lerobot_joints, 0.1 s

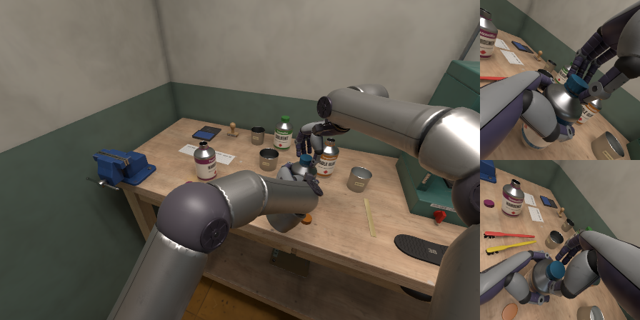R joints -12 23 81 -19 45 -1, 593 -240 195, -1 0 -100, 96 27 -1, 47, tips 17 20 137, 25 83 138, 5 83 138, -15 84 134. L joints -47 56 83 56 -37 20, 596 -249 120, 47 -81 -35, -87 -50 0, 69, tips 17 -10 136, 27 -95 138, 6 -96 138, -16 -98 134. Camera 58 -4 580, 81 -4 -59, -4 -100 0
{"right_j1.pos": -11.7, "right_j2.pos": 22.7, "right_j3.pos": 80.5, "right_j4.pos": -19.4, "right_j5.pos": 45.2, "right_j6.pos": -0.6, "right_grip.pos": 44, "right_thumb_x.pos": 16.8, "right_thumb_y.pos": 19.7, "right_thumb_z.pos": 136.7, "right_index_x.pos": 25.4, "right_index_y.pos": 83.0, "right_index_z.pos": 138.2, "right_middle_x.pos": 5.5, "right_middle_y.pos": 83.0, "right_middle_z.pos": 137.7, "right_ring_x.pos": -14.7, "right_ring_y.pos": 83.8, "right_ring_z.pos": 134.2, "left_j1.pos": -47.0, "left_j2.pos": 55.8, "left_j3.pos": 82.5, "left_j4.pos": 56.5, "left_j5.pos": -36.7, "left_j6.pos": 20.4, "left_grip.pos": 66, "left_thumb_x.pos": 17.3, "left_thumb_y.pos": -9.9, "left_thumb_z.pos": 136.2, "left_index_x.pos": 26.5, "left_index_y.pos": -95.4, "left_index_z.pos": 137.8, "left_middle_x.pos": 5.5, "left_middle_y.pos": -96.2, "left_middle_z.pos": 137.7, "left_ring_x.pos": -16.0, "left_ring_y.pos": -98.3, "left_ring_z.pos": 133.7}

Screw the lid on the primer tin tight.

{"right_j1.pos": -7.8, "right_j2.pos": 27.4, "right_j3.pos": 66.2, "right_j4.pos": -0.4, "right_j5.pos": 57.6, "right_j6.pos": -32.9, "right_grip.pos": 44, "right_thumb_x.pos": 16.9, "right_thumb_y.pos": 19.3, "right_thumb_z.pos": 136.8, "right_index_x.pos": 25.5, "right_index_y.pos": 82.2, "right_index_z.pos": 138.1, "right_middle_x.pos": 5.5, "right_middle_y.pos": 83.4, "right_middle_z.pos": 137.6, "right_ring_x.pos": -14.7, "right_ring_y.pos": 83.9, "right_ring_z.pos": 134.2, "left_j1.pos": -47.0, "left_j2.pos": 55.7, "left_j3.pos": 82.5, "left_j4.pos": 56.6, "left_j5.pos": -36.6, "left_j6.pos": 20.1, "left_grip.pos": 52, "left_thumb_x.pos": 18.4, "left_thumb_y.pos": -43.9, "left_thumb_z.pos": 131.2, "left_index_x.pos": 26.5, "left_index_y.pos": -78.5, "left_index_z.pos": 137.9, "left_middle_x.pos": 5.5, "left_middle_y.pos": -82.9, "left_middle_z.pos": 135.7, "left_ring_x.pos": -16.1, "left_ring_y.pos": -91.8, "left_ring_z.pos": 133.7}
